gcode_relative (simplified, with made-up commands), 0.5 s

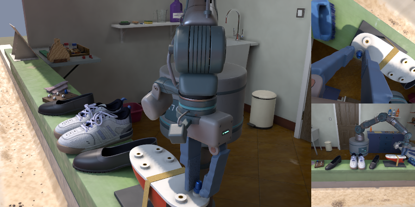R 631 349 142, -1 -1 -100, -18 -98 1, 24. Base. Camera 1060 598 470, -74 -59 -33, -62 79 -1

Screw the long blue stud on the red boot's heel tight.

G91 G1 X1.5 Y2.4 Z-1.6 A0.1 B0.2 C8.6 S9.0
